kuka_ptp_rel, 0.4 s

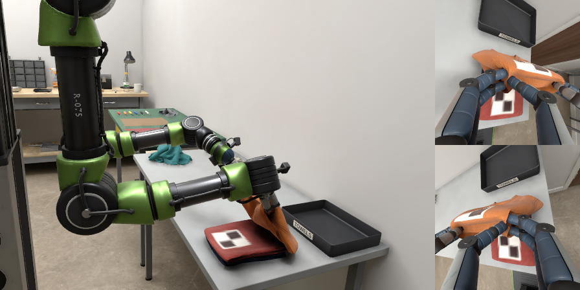R joints 8 -6 107 67 -76 75, 541 -129 984, 55 34 -76, -1 -91 -41, 0, tips 0 -8 143, 12 7 144, -12 8 145. L joints -11 -6 107 60 -60 84, 542 13 984, 55 -34 -77, 0 -91 40, 0, tips 0 8 143, 12 -8 145, -12 -8 145. Torso joints 733. Base. Camera 53 -829 1372, 41 87 -27, 91 -41 5

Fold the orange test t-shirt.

R: PTP_REL {A1 0.83, A2 -6.01, A3 0.24, A4 3.12, A5 3.55, A6 -8.57}
R: GRIP(0.1)
L: PTP_REL {A1 -2.10, A2 -5.79, A3 0.32, A4 3.39, A5 6.84, A6 -7.59}
L: GRIP(0.1)
